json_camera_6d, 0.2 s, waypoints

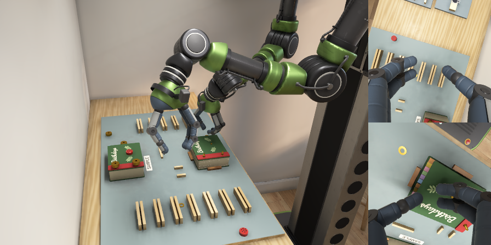R 86 33 1163, -1 88 48, 74 33 -59, 18, tips 0 -18 129, 12 17 130, -12 17 131. L -20 54 735, 12 99 10, -91 15 -38, 39, tips 0 29 145, 12 -28 146, -12 -28 147. Base. Camera 1484, 1 -88 -48
{"right": {"position": [0.086, 0.033, 1.163], "rotation": [0.672, -0.347, 0.655, 0.741, 0.327, -0.587], "gripper": 0.018, "thumb": [0.000, -0.018, 0.129], "index": [0.012, 0.017, 0.130], "middle": [-0.012, 0.017, 0.131]}, "left": {"position": [-0.020, 0.054, 0.735], "rotation": [0.392, 0.039, -0.919, -0.912, 0.151, -0.382], "gripper": 0.039, "thumb": [0.000, 0.029, 0.145], "index": [0.012, -0.028, 0.146], "middle": [-0.012, -0.028, 0.147]}, "base": [0.000, 0.000, 0.000]}

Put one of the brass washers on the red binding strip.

{"right": {"position": [0.089, 0.018, 1.201], "rotation": [0.526, -0.396, 0.753, 0.851, 0.263, -0.455], "gripper": 0.018, "thumb": [0.000, -0.018, 0.130], "index": [0.012, 0.017, 0.131], "middle": [-0.012, 0.017, 0.131]}, "left": {"position": [-0.020, 0.054, 0.734], "rotation": [0.379, 0.038, -0.925, -0.916, 0.154, -0.370], "gripper": 0.038, "thumb": [0.000, 0.028, 0.145], "index": [0.012, -0.028, 0.147], "middle": [-0.012, -0.027, 0.146]}, "base": [0.000, 0.000, 0.001]}
